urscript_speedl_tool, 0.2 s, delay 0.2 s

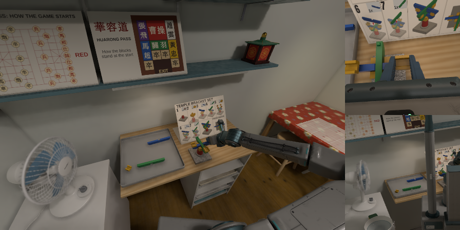R 240 602 546, -21 74 64, 95 0 32, 27. Base. Camera 746, 0 60 80, 100 0 0

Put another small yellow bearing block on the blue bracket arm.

speedl(in_tool([-0.011, -0.003, 0.012, 0.00, 0.00, 0.00]), a=5)
rq_move(214)
set_base([0.000, 0.000, 0.00])
